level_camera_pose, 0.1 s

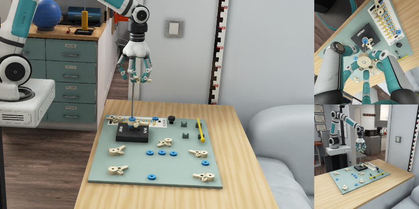R -55 536 1736, 0 100 0, 100 0 -3, 62, tips 0 -41 146, 20 -6 147, 21 29 145, -25 32 146, -26 -8 146. Base. Camera 802, 2 35 94, 100 -6 0
R486634684500600500600500497062t500500500i500500500m500500500r500500500l500500500 B500500500

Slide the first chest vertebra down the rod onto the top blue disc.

R486635684502600500600498498063i493501497m500499500l507501497
